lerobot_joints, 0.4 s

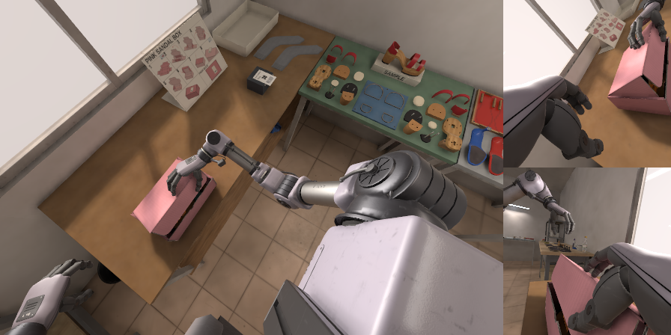R joints 16 2 88 76 -83 -43, 494 -48 999, -18 70 -69, 56 65 51, 73, tips 15 3 124, 25 91 125, 5 91 125, -15 91 121, -37 90 109. L joints 12 29 120 50 -84 -20, 509 295 1101, 14 -5 -99, -75 65 -14, 52, tips 15 -13 124, 23 -80 125, 5 -80 125, -14 -81 121, -35 -81 109. Torso joints 589. Base. Camera 191 -47 1676, 20 -30 -93, -83 -56 0
{"right_j1.pos": 15.6, "right_j2.pos": 2.3, "right_j3.pos": 88.0, "right_j4.pos": 75.6, "right_j5.pos": -82.5, "right_j6.pos": -42.5, "right_grip.pos": 77, "right_thumb_x.pos": 14.5, "right_thumb_y.pos": 2.8, "right_thumb_z.pos": 124.2, "right_index_x.pos": 24.6, "right_index_y.pos": 91.3, "right_index_z.pos": 125.0, "right_middle_x.pos": 5.0, "right_middle_y.pos": 91.3, "right_middle_z.pos": 125.1, "right_ring_x.pos": -14.7, "right_ring_y.pos": 91.1, "right_ring_z.pos": 121.3, "right_little_x.pos": -37.1, "right_little_y.pos": 90.1, "right_little_z.pos": 108.7, "left_j1.pos": 12.2, "left_j2.pos": 29.0, "left_j3.pos": 119.9, "left_j4.pos": 50.2, "left_j5.pos": -84.3, "left_j6.pos": -19.8, "left_grip.pos": 54, "left_thumb_x.pos": 15.1, "left_thumb_y.pos": -13.1, "left_thumb_z.pos": 124.5, "left_index_x.pos": 23.5, "left_index_y.pos": -79.8, "left_index_z.pos": 125.1, "left_middle_x.pos": 5.0, "left_middle_y.pos": -80.5, "left_middle_z.pos": 125.2, "left_ring_x.pos": -13.8, "left_ring_y.pos": -80.7, "left_ring_z.pos": 121.3, "left_little_x.pos": -35.2, "left_little_y.pos": -80.9, "left_little_z.pos": 109.0, "t1.pos": 588.9, "forward.pos": 0.0, "left.pos": 0.0, "turn_left.pos": 0.0}

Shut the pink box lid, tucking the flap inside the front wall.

{"right_j1.pos": 13.9, "right_j2.pos": 2.6, "right_j3.pos": 85.0, "right_j4.pos": 78.4, "right_j5.pos": -79.6, "right_j6.pos": -58.0, "right_grip.pos": 75, "right_thumb_x.pos": 12.7, "right_thumb_y.pos": 3.8, "right_thumb_z.pos": 124.3, "right_index_x.pos": 24.6, "right_index_y.pos": 90.2, "right_index_z.pos": 126.0, "right_middle_x.pos": 5.0, "right_middle_y.pos": 90.8, "right_middle_z.pos": 125.2, "right_ring_x.pos": -15.0, "right_ring_y.pos": 91.2, "right_ring_z.pos": 121.3, "right_little_x.pos": -37.3, "right_little_y.pos": 89.4, "right_little_z.pos": 108.7, "left_j1.pos": 12.1, "left_j2.pos": 29.1, "left_j3.pos": 119.9, "left_j4.pos": 50.3, "left_j5.pos": -84.3, "left_j6.pos": -19.7, "left_grip.pos": 54, "left_thumb_x.pos": 15.2, "left_thumb_y.pos": -13.4, "left_thumb_z.pos": 124.5, "left_index_x.pos": 23.4, "left_index_y.pos": -80.0, "left_index_z.pos": 125.1, "left_middle_x.pos": 5.0, "left_middle_y.pos": -80.4, "left_middle_z.pos": 125.2, "left_ring_x.pos": -14.0, "left_ring_y.pos": -79.9, "left_ring_z.pos": 121.3, "left_little_x.pos": -35.5, "left_little_y.pos": -81.0, "left_little_z.pos": 109.0, "t1.pos": 588.8, "forward.pos": 0.0, "left.pos": 0.1, "turn_left.pos": 0.0}
